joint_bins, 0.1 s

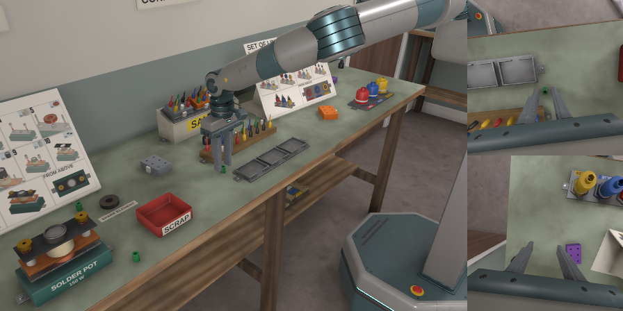R joints 80 52 -91 103 -98 83 -129, 590 -316 132, -1 0 -100, 0 100 0, 62. L joints 69 83 -98 81 92 -60 -1, 439 712 31, 0 0 -100, -4 100 0, 32. Torso joints 776. Base. Camera -267 1393 651, 60 -62 -52, -72 -70 0

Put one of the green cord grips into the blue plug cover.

128 128 128 128 128 128 128 123 128 128 128 128 128 128 128 63 128 128 128 128
